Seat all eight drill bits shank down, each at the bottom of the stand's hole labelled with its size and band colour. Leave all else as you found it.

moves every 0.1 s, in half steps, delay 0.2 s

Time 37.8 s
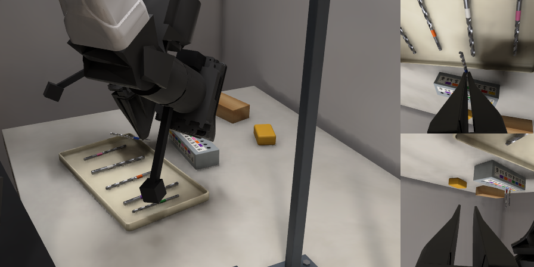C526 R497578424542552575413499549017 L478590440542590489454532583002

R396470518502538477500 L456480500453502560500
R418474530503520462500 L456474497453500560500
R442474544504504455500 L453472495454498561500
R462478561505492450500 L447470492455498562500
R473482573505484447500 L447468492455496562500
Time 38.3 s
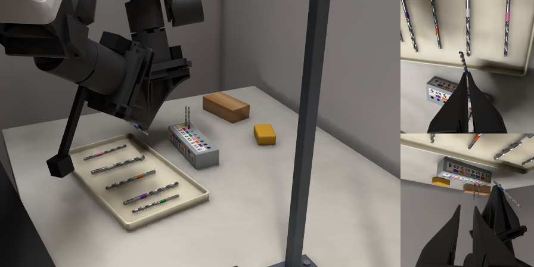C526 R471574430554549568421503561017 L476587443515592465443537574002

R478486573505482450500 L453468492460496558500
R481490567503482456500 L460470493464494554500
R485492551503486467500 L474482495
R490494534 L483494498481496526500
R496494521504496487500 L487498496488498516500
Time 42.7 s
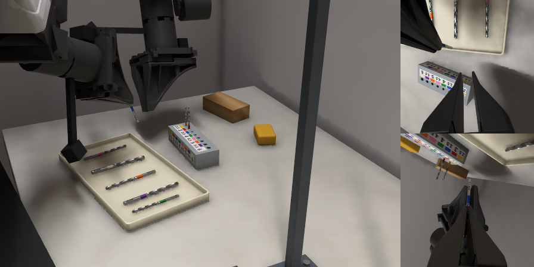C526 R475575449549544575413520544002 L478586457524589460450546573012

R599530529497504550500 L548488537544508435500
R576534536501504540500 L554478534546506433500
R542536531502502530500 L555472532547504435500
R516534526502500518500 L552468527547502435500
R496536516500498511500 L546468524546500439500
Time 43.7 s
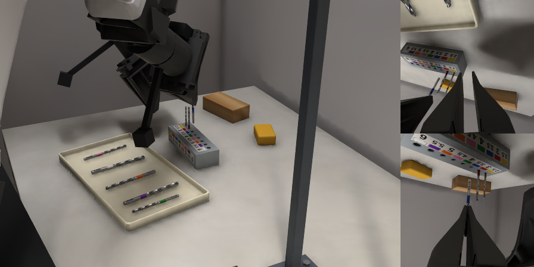C526 R495579456541553574413499549002 L480587461564577491474533591012

hold
hold
hold
R493528496492500506500 L504484501
R493530496486500509500
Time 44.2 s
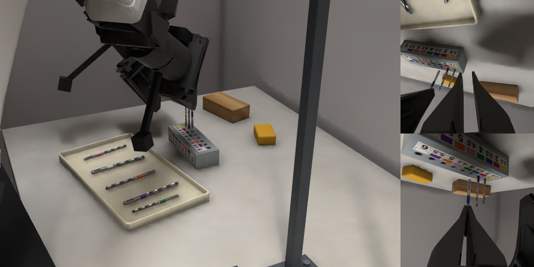C526 R494580455541554574413499549002 L481586462566574493475531591012

R493526499
R495518506490500507500
hold
R496514504
hold
hold
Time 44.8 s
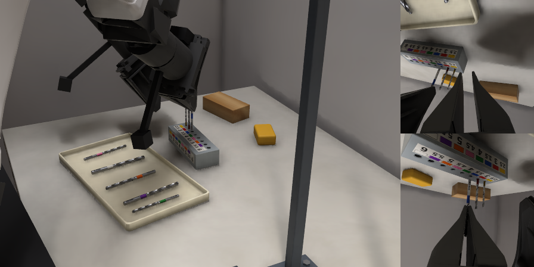C526 R494580455540557572413499549002 L481586462566574493475531591012

R496522499
R496530496494500503500
R494544486490500505500
R492556479486500506500
R494552483487498505500
R495544487492498503500
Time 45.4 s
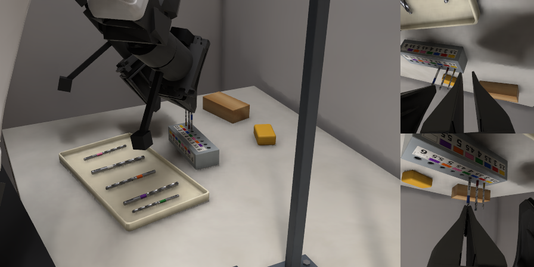C526 R494582455540558571413499549002 L481586462566574493475531591012

R494544489
R494542492494498503500
R494544492
R494544492
hold
R494540489
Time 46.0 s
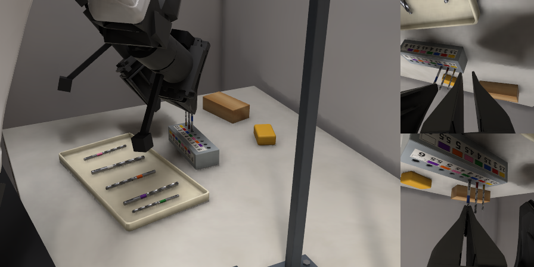C526 R495583456540557572413499549002 L481586462566574493475531592012

R491544483490500502500
R489552479
R491556478487500502500
R491560478
R491560478
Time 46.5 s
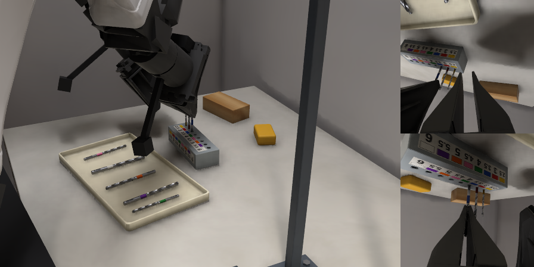C526 R494585456540557572413499549002 L481586462566574493475531592012

R492560476
R492560476
hold
R494538483492500500500
R495526490494500500500
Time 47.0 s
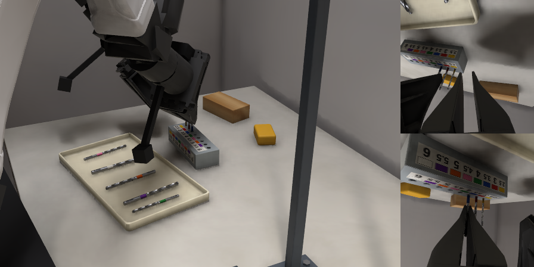C526 R494587456540557572413499549002 L481586462566574493475531592012

R495524490496500499500
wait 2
R495524490496500499510
R495524490494500500507
hold
R494524492496500502500
R494520492497500500500
R491496489500500500500
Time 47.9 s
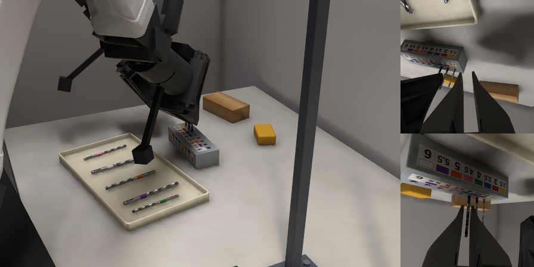C526 R494587456541557571413499550009 L481586462566574493475531592012

R487472485506500500500 L504484501505500494500
R487462479507496501500 L507484501508488494500
R489450479510490501500 L506486500513476495500
R509440478517484502500 L501490484518464501500
R531442469520480505508 L496494466524454503500
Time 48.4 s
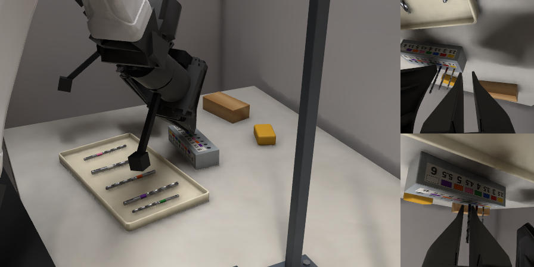C526 R493587451539559570413499549009 L481586462566575496472529592012

R562450443519482506500 L498502435531450505500
R583458416514490505500 L498508405537448504500
R588464399507500507500 L499514387537454504500
R584468390502508507500 L507518378535460503500
R580468394496520507500 L514522382530468503500
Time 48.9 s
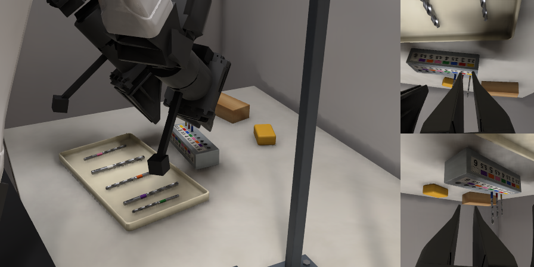C526 R504583438534557575412492546017 L481587444563575519456515589012

R578472395492532506500 L513528389528474505500
R580470400485542505500 L513530395524482506500
R583468402483548503500 L514532400519486506500
R579468407482552502500 L510534419514490508500
R574462418484550499500 L505534436512494508500
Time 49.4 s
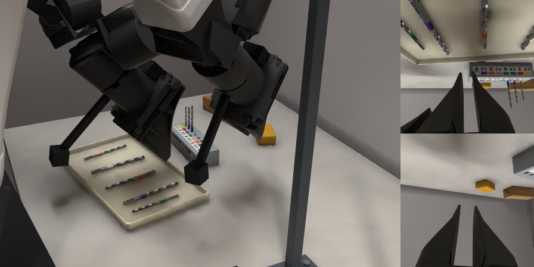C526 R521578421546560566422492562017 L488590417562572532449505586012

R559454446490540496500 L501530460510496507500
R541454470497526494500 L498524479507498504500
R525460488 L496518493
hold
hold
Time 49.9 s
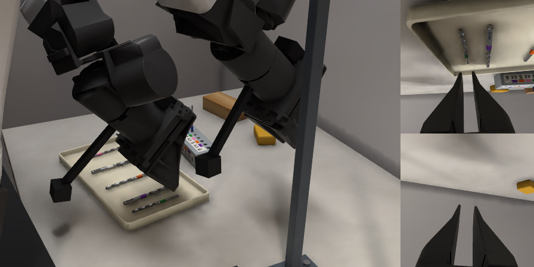C526 R530574411558564551436498577017 L489593407560572534449502586012

hold
L499524499503502503500
L497536497500504503500
L497546497499506504500
L496552496
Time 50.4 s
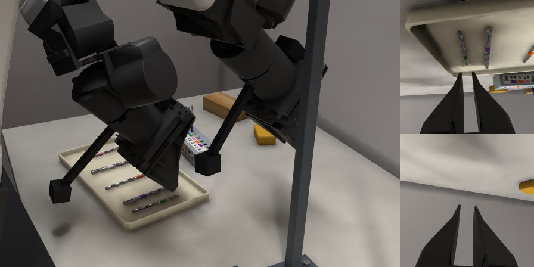C526 R530575411558565549436498577017 L489593407560572534449502586012

L490552499500506506500
L486548500502506507500
L486540503
L487532502502504507500
hold
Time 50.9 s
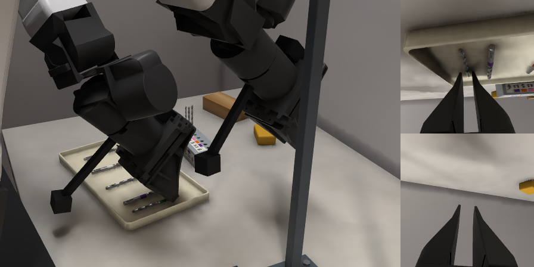C526 R530575411558565549436498577017 L489597407561572533451502587012

L487532502502502507488
hold
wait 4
L497488500500502503500
L506450497497504500500
L510442495487512502500
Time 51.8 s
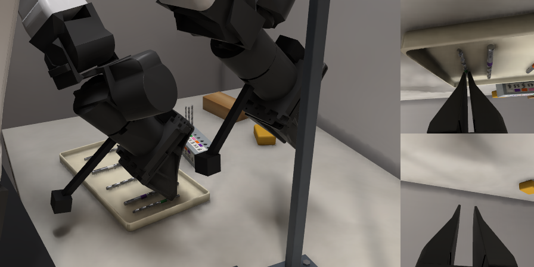C526 R530575411558565549436498577017 L489597407561572533451502587003

R510472501 L512444492475520504500
R506476500501500493500 L517446499462528506500
R501478496497496486500 L513460515454534509500
R491478489491490478500 L504476531451538514500
R480474484486484468500 L496486534448540517500
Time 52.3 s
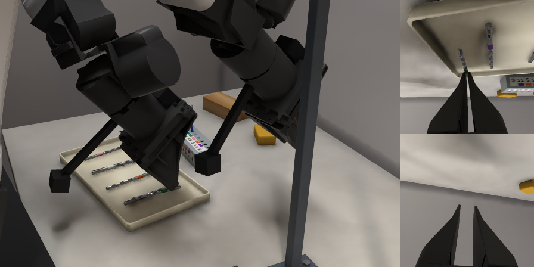C526 R530574411559564549436499577017 L491591410560578517458512590003

R460474484483480460500 L484484529447540522500
R445470495484476455500 L474480522446538526500
R432462505488476451500 L469482515447532530500
R423456513494478451500 L464486513449528537500
R413452523504480452500 L465482508449520540500
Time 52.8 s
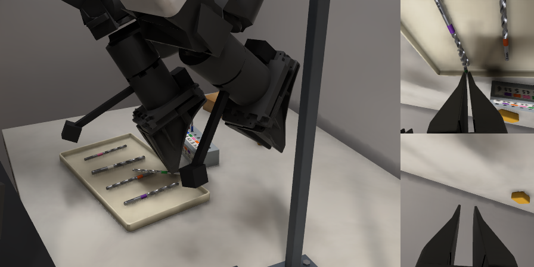C526 R520575408562560550428517568017 L490592419550586490467530590003

R403450530513482457500 L469478504449514543500
R397450538521484465500 L463486501454506550500
R390452542529488472500 L450492500457498558500
R385450544533488479500 L445490495461494562500
R384450542535488483500 L445480492463490564500
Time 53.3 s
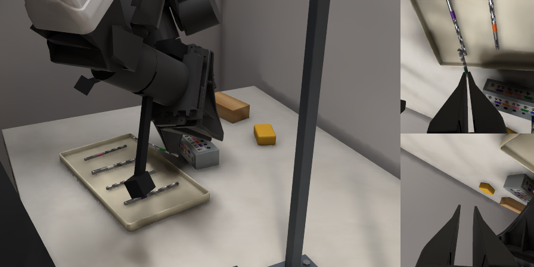C526 R498572413563547561423531556017 L489587423533588465465546582003

R392456533534488490500 L447472489464486565500
R406462524531490493500 L451466488467482568500
R431470515524494498500 L451462488471480569500
R456478506517496499500 L450460486474478572500
R479482502 L451460485478480570500
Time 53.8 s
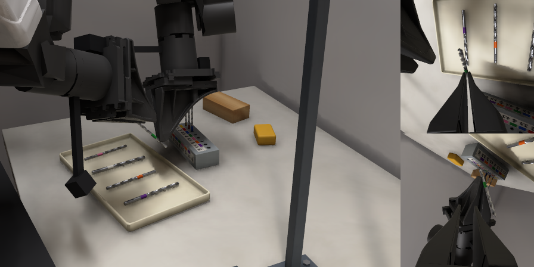C526 R475568420556535575418529549017 L485582423508586450444545570003

L456462486481480567500
L469474490
L480488495490488534500
L486496498
L491502497
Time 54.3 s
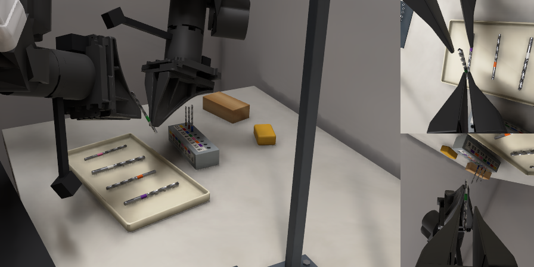C526 R474568420556533576417528549017 L481576422491583444430534562003

hold
hold
R500498508499498501500
R502506518493496502500
R508506529490496502500
R510504539
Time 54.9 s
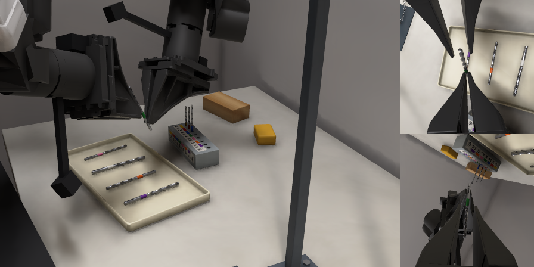C526 R474568420556534576417528549017 L480576421489582444428532561003

R514504535493498502500
R513508521493500502500
R510510510
hold
hold
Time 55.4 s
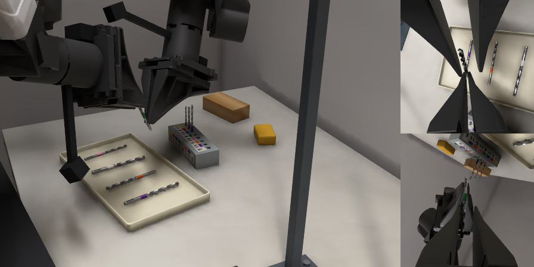C526 R476566425556535575417528549017 L480576421489582444428532561003

R502510504494498500483
hold
hold
hold
hold
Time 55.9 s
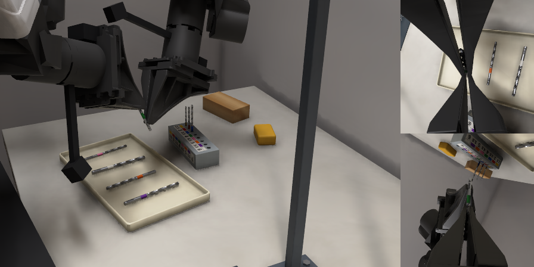C526 R476567425556535575417528549003 L480576422488582444428532561003

hold
L503504497496496504510
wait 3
L503508506497498503500
L504512520503500503500
L510518531506502497500
L520528543508504488500
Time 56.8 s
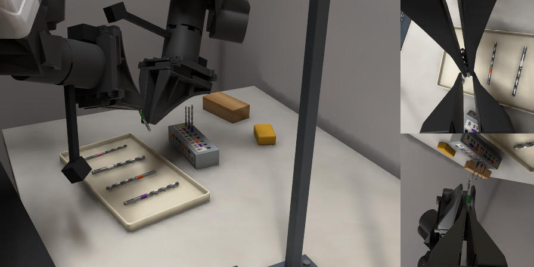C526 R476567425556535575417528548003 L480576422488582444427532561013

L519534553515508478500
L512530563522514468500
R502510513497498506500 L500530574530518459500
R505518530498496514500 L489520585537522452500
R519530553497496527500 L491506595542522443500
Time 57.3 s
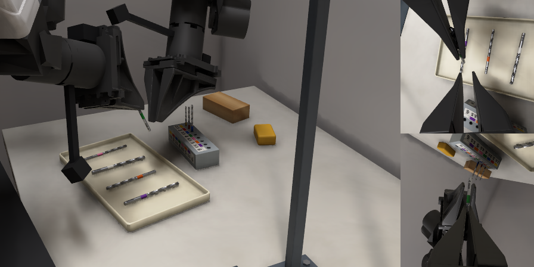C526 R476567425556535575417528548003 L481580428492585448431533564013

R538542577496498537500 L497502603545522438500
R555554590493500546500 L498510605546522439500
R568568594489500550500 L495520602546520442500
R568570588488500549500 L495524596548520446500
R558566579487498546500 L496518592546518447500
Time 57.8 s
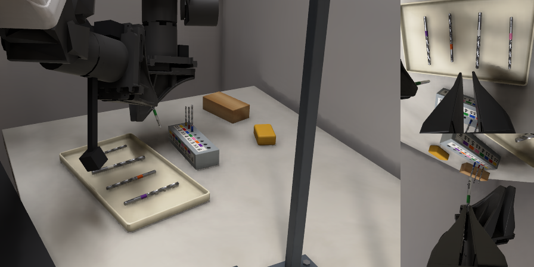C526 R486570439550543575414514549003 L472584443509594468447532579013

R538554565490496537500 L500508591546516447500
R519544550 L503500590548514446500
R505540530494496519500 L503494588546512447500
R497546509 L498490578544510453500
R493548496 L495490564535508462500
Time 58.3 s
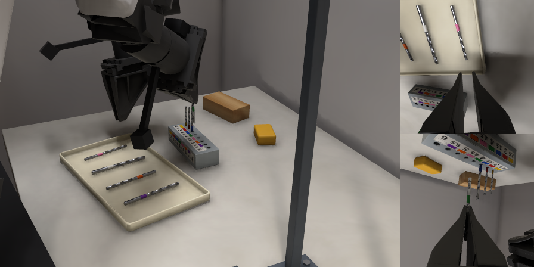C526 R496576453542552574413500549003 L465588456528595488460523589013

R495546490 L496488545525504474500
R497536492 L501488531516502482500
L506488520
hold
hold
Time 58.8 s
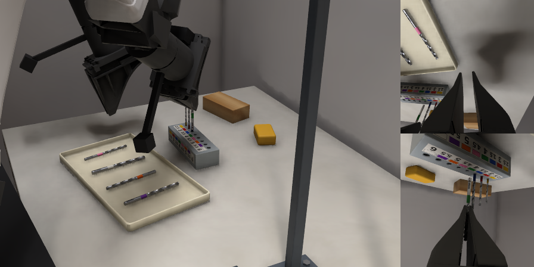C526 R495579453540554574412499548003 L461589463539592499465516592013

hold
R503526491490506505500 L505490510
R507526490487510505500
R508524494
R507520501
R507514504
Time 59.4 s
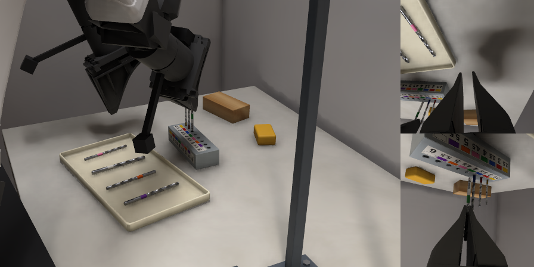C526 R495580452540556573413499549003 L462588463540592500466516593013

hold
hold
hold
R503518497496504502500
hold
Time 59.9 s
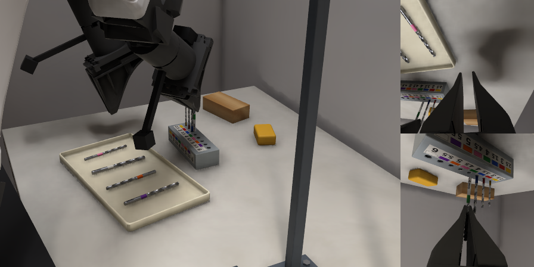C526 R496580453541557571414499551003 L462588463540591500466516593013

hold
R501510499496500499500
R500506500497498497500
R499506499496496496500
hold
R498518496494498497500
R497530492493498499500
R494544483487498502500
R492556476483498503500
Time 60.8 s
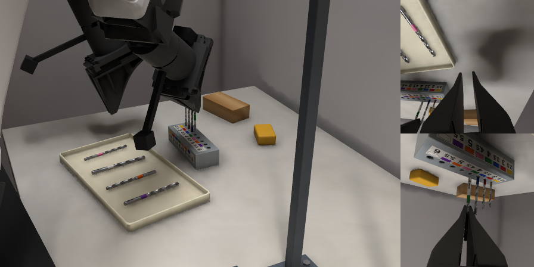C526 R496580453541557571414500550003 L462588463540591500466516593013

R494556478486498503500
R495546485490498502500
R495540487
R497540489
R497540489493498502500
R497540492
R495540490493498502500
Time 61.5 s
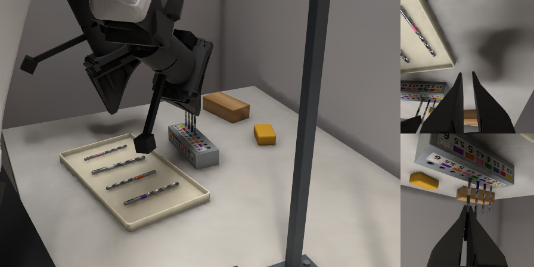C526 R496582453541558570414501550003 L462588463540591500466516593013

R495544490
R495550485492500506500
R494556480492500509500
R492558479
R492560479
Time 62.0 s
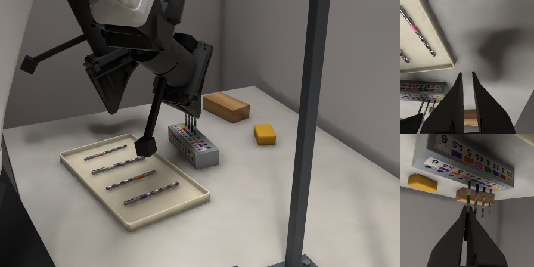C526 R496583453541558571414500550003 L462588463540591500466516593013

R492562479
R492560479
R492558476
hold
R495538485495500506500
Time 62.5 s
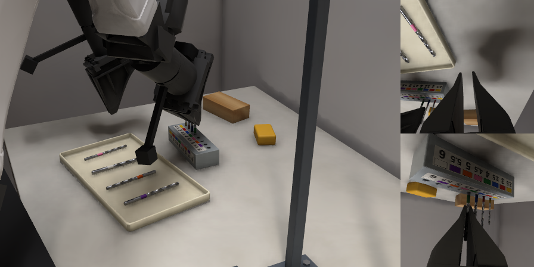C526 R497587453541557571413500550003 L462588463540591500466516593013

R497528492496500504500
R498526493497500506500
hold
hold
R500500500500500500500
hold
hold
hold
R500500500
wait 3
R500500500500500500510
R500500500500500500507
hold
hold
R496498499
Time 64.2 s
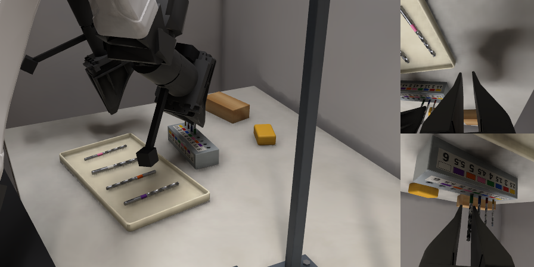C526 R497586453542557571414500551010 L462588463540591500465516593013

R490484493501500501500
R483472486504500501500 L502490507504496496500
R475468480507496504500 L500488500510484493500
R469466474509488508500 L495486487514468488500
R464472469506478517500 L488486469518454487500
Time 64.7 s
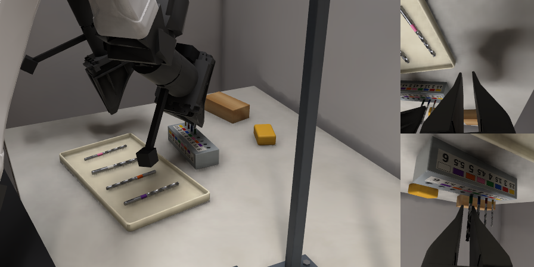C526 R496586452541557571414500550010 L462588463540592500465515593013

R459480465502468524507 L485490448521446487500
R459482456498462531500 L486508427522446491500
R464484447490462534500 L488524413521450498500
R473480450483464536500 L493534417518462501500
R476480458476466535500 L495542429513474507500
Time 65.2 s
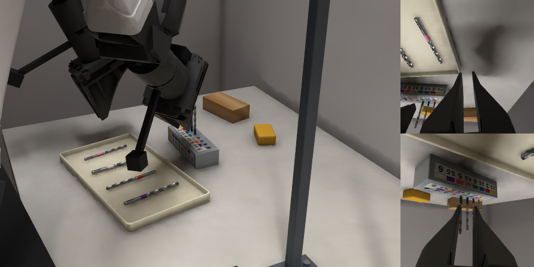C526 R491585446526561575409490540017 L458589453541590516449508586013

R480496468471472534500 L499536458510482510500
R488502481471478528500 L505520474509490505500
R495508490
R497522492482490513500
R494532486485494510500 L503504503504496501500
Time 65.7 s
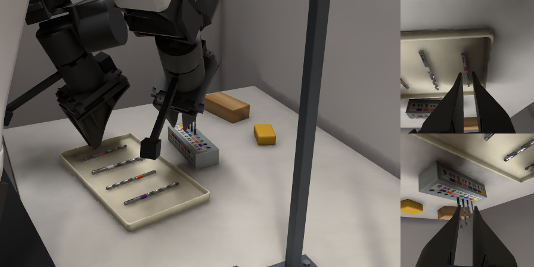C526 R491581442506570571407479528017 L457594440536590524442502581013

L500504503
hold
hold
L501514499500502500500
R503512497 L501522496497504500500
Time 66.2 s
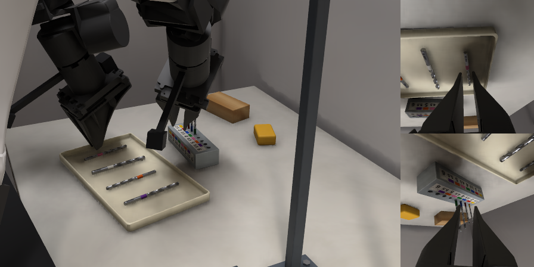C526 R490583441501574567407476527017 L458594440536590525441501581013

L500532494
L496540496
L489540498499504504500
L484534499499504507500
L487524499
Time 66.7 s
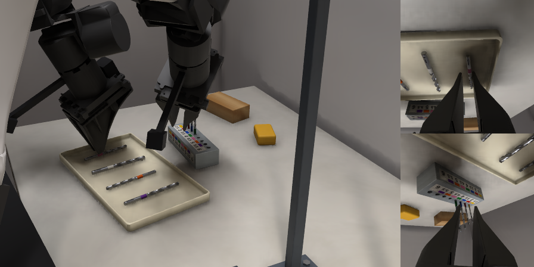C526 R490583441501574567407476527017 L458597439537590525441502581013

hold
L491518497499504504487
hold
hold
L490518499499502504500
hold
